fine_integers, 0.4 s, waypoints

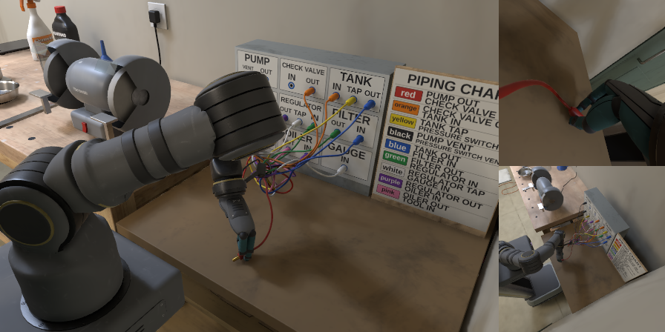R 334 -98 16, -3 -4 -100, -62 -78 5, 3, tips 13 27 104, 13 47 105, 6 37 53. Base. Camera -119 -444 550, 69 51 -51, 59 -81 -1
33378,-9829,1597,29179,-10154,-274,266,1299,2709,10438,1349,4726,10491,561,3743,5316,0,0,0

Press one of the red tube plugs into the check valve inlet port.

33373,-9792,1329,29201,-10144,-285,0,1474,4296,9892,1637,3283,9855,557,3689,5336,3,20,0
